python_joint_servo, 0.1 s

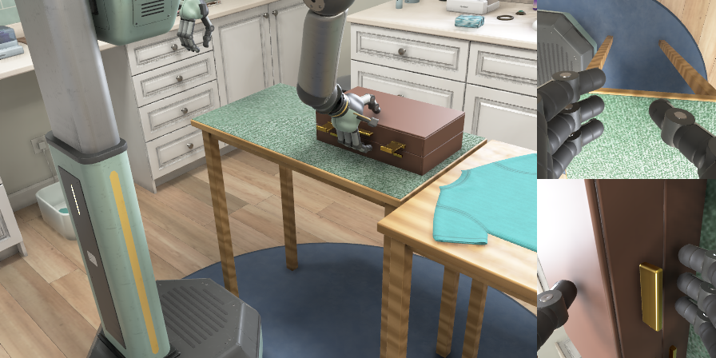R joints 63 85 -129 119 31 -30 -104, 444 -407 879, 77 2 -64, -64 0 -77, 79, tips 0 -49 145, 23 47 147, 0 47 147, -23 47 147. L joints 106 53 -118 121 -72 0 -23, 436 267 991, -1 0 -100, 100 2 -1, 35, tips 0 27 145, 23 -25 147, 0 -25 147, -23 -25 146. Torso joints 820. Base. Camera -583 -1195 1462, 57 66 -49, 73 -68 -8
right.servo_j([1.096, 1.479, -2.258, 2.083, 0.548, -0.517, -1.811])
right.gripper.move(0.079)
right.move_thumb(0.000, -0.049, 0.145)
right.move_index(0.023, 0.047, 0.147)
right.move_middle(0.000, 0.047, 0.147)
right.move_ring(-0.023, 0.047, 0.147)
left.servo_j([1.842, 0.929, -2.057, 2.116, -1.264, 0.003, -0.404])
left.gripper.move(0.035)
left.move_thumb(0.000, 0.027, 0.145)
left.move_index(0.023, -0.025, 0.147)
left.move_middle(0.000, -0.025, 0.147)
left.move_ring(-0.023, -0.025, 0.146)
torso.move(0.820)
base.move(0.000, 0.000, 0.000)

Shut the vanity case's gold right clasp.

right.servo_j([1.027, 1.488, -2.296, 2.104, 0.736, -0.478, -1.911])
right.gripper.move(0.078)
right.move_thumb(0.000, -0.048, 0.145)
right.move_ring(-0.023, 0.046, 0.147)
left.servo_j([1.842, 0.929, -2.057, 2.117, -1.264, 0.003, -0.403])
left.move_thumb(0.000, 0.028, 0.145)
left.move_ring(-0.023, -0.026, 0.146)
